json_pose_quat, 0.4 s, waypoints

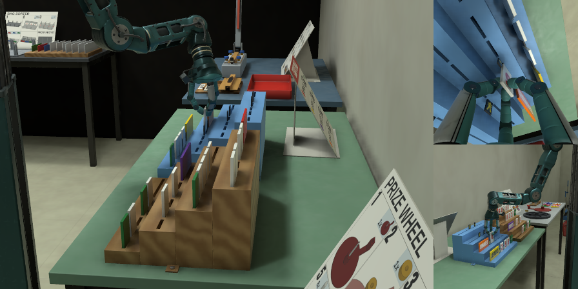R 464 109 132, 4 8 -100, -18 98 7, 8, tips 0 -13 152, 10 6 151, -11 6 153. Base. Camera 143 -1437 519, 21 93 -30, 97 -22 -1
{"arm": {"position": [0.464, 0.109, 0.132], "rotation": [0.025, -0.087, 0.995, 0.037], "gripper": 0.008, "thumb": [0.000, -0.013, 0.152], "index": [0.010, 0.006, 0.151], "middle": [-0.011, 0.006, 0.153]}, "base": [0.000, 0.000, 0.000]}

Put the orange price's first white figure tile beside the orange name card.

{"arm": {"position": [0.464, 0.110, 0.123], "rotation": [0.040, -0.088, 0.995, 0.026], "gripper": 0.000, "thumb": [0.000, -0.009, 0.151], "index": [0.003, 0.001, 0.146], "middle": [-0.006, 0.004, 0.150]}}
